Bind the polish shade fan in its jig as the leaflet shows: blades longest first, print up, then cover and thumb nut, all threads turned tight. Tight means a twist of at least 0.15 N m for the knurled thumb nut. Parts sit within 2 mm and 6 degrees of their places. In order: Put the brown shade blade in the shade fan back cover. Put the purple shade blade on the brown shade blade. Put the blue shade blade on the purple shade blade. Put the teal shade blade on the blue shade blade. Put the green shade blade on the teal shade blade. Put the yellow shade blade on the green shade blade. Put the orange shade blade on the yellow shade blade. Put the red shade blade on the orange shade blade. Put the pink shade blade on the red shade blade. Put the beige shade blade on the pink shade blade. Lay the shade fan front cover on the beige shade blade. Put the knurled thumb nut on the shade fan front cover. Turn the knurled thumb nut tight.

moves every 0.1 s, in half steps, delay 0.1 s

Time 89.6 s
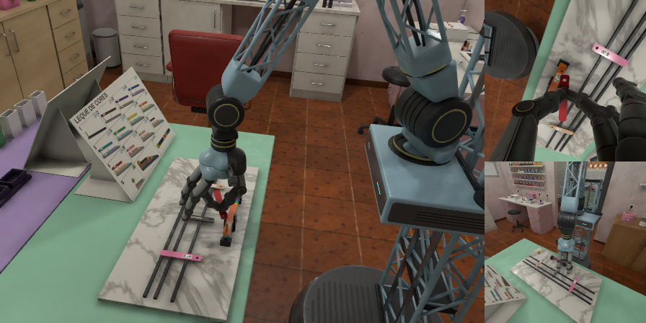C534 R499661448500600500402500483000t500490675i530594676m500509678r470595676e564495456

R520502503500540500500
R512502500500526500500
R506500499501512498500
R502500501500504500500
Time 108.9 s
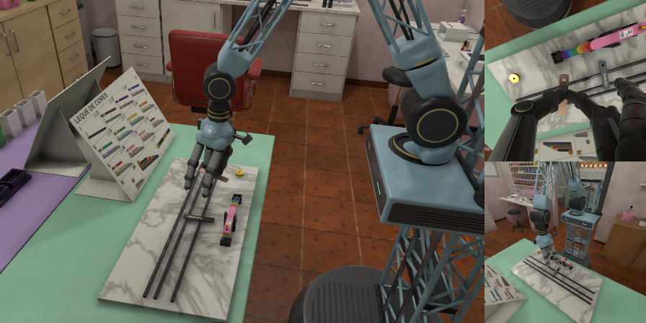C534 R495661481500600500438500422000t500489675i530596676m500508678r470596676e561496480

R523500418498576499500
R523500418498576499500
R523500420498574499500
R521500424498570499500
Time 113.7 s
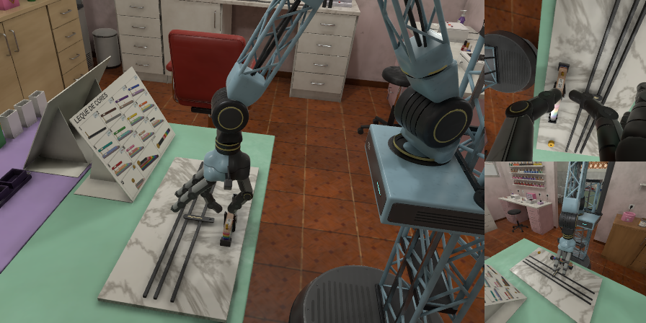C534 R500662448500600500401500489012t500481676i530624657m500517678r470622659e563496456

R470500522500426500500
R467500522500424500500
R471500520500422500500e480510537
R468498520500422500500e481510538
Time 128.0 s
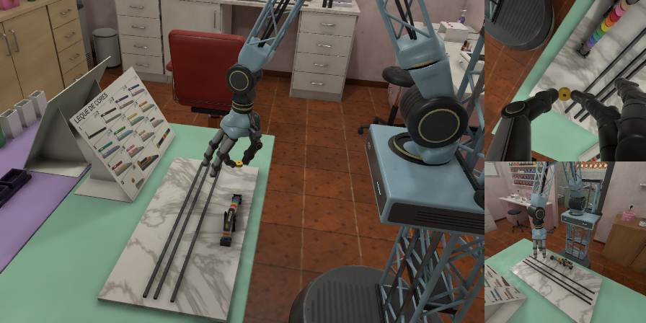C534 R509663497499600500411500453021t500476676i530596676m500520678r470596675e565493478

R478498350498482499500e494502423
R478500350498482499500e494506423
R477498354500482500500e494508430
R479500360500484500500e494510437
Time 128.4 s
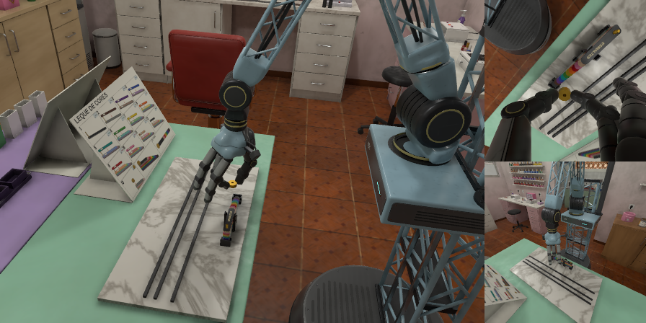C534 R504662467500600500418500443021t500476676i530595676m500520678r470595676e564494463

R483500379498486499500e493510446
R485502406498488499500
R490500440497492501500
R496500469499496502500
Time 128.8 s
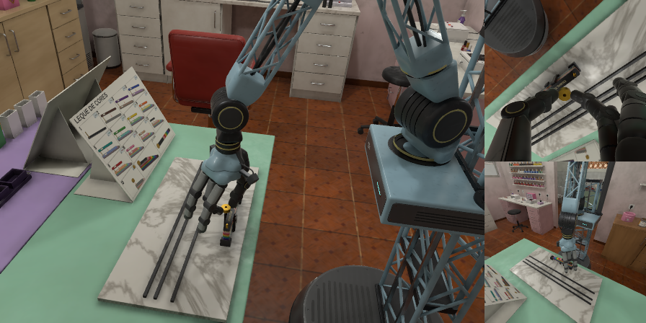C534 R501662446501600501423501436021t500476676i530595676m500520678r470595676e563496454

R499500490
R499500497
hold
hold
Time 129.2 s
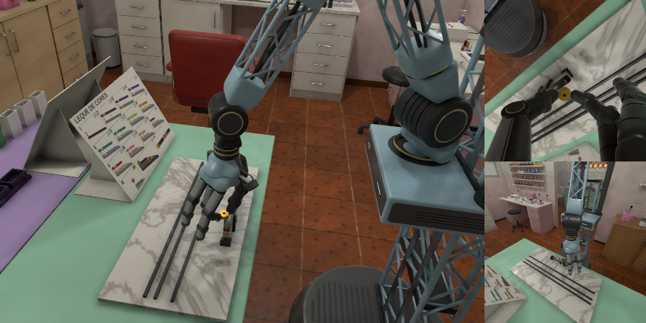C534 R500662442500600500424500435021t500476676i530595676m500520678r470595676e563496453

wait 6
R501500498
R503502495
R507504493
R508504491
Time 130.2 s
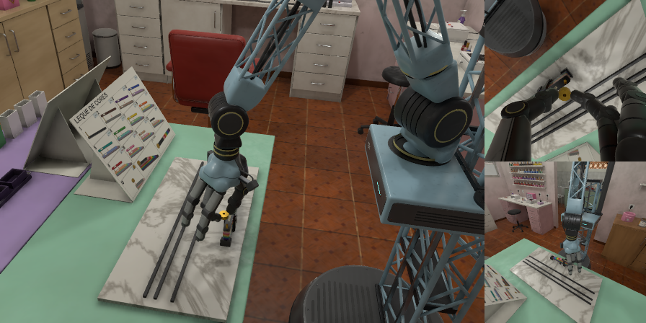C534 R500663442500600500424500435021t500476676i530595676m500520678r470595676e563496452

R508504491
R507506493
R507508493
R506508494498498499500
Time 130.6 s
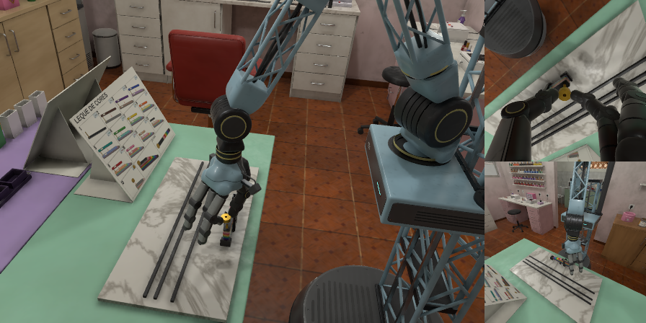C534 R502664440500600500424500434021t500476676i530595676m500520678r470595676e563496451

R502506497
R500506500
R500506500
R501508498
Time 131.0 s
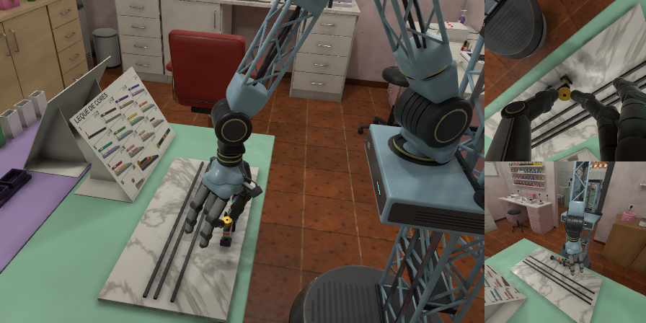C534 R503666439500600500425500434021t500476676i530595676m500520678r470595676e562497451

R500510500
R500510500
R500510500
R502508501
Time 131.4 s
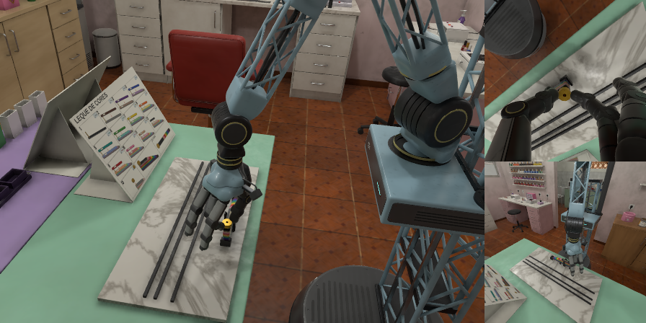C534 R503667439500600500425500434021t500476676i530595676m500520678r470595676e561498451

R500498500
hold
hold
hold
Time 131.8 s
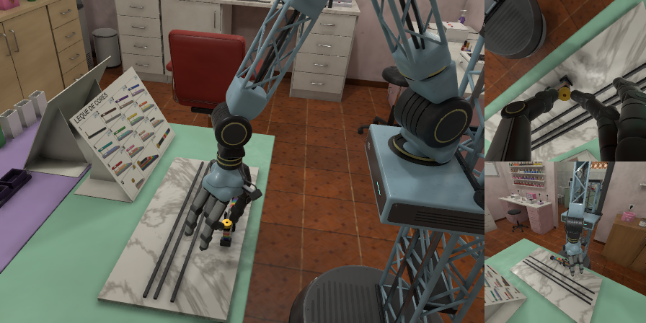C534 R503667439500600500425500434021t500476676i530595676m500520678r470595676e561498451

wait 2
R500500500500522500500
R500500500500548500500
R500500500500576500500
R500500500500598500500
